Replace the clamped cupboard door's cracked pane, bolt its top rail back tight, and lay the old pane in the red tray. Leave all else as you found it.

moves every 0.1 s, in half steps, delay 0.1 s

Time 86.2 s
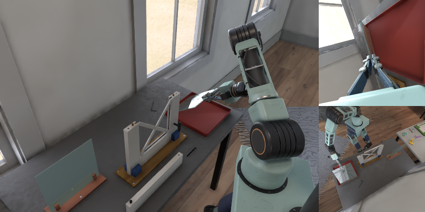C538 R567696525438560551546580461003e575582453

hold
R500500500500500498510
R500500500500500498504
R500500500502500500507
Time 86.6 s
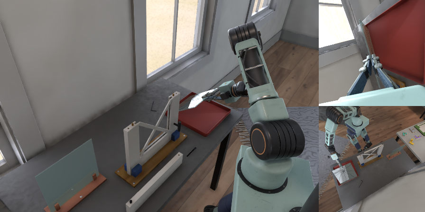C538 R567696526439561550547579461009e574582453

R503504495
R509512492502500500504
R515528486
R522542481500500500503
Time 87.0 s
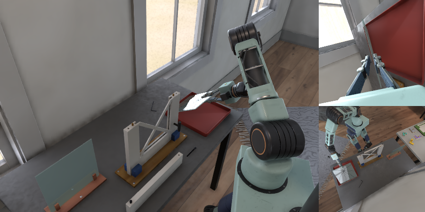C538 R568698525439561551547580462015e575584454

R524552478
R520552481500500500504
R517554484
R516556488
